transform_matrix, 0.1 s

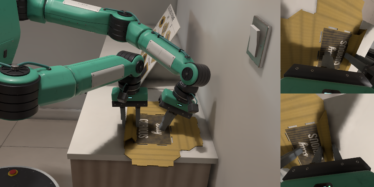R 592 102 823, 5 1 -100, -94 -34 -5, 33. L 694 136 815, -38 -15 -91, -86 -32 41, 0. Base. Camera 906 -692 1389, -30 83 -47, 93 35 3
right matrix: 0.342 -0.938 0.047 0.592 -0.940 -0.342 0.008 0.102 0.009 -0.047 -0.999 0.823; gripper: 0.033
left matrix: 0.354 -0.855 -0.379 0.694 -0.935 -0.322 -0.146 0.136 0.003 0.406 -0.914 0.815; gripper: 0.000
base: 0.000 0.000 0.000

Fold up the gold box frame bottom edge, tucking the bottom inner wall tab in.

right matrix: 0.342 -0.939 0.035 0.593 -0.940 -0.343 0.003 0.103 0.009 -0.034 -0.999 0.821; gripper: 0.023
left matrix: 0.352 -0.851 -0.390 0.688 -0.936 -0.321 -0.144 0.135 -0.003 0.416 -0.909 0.796
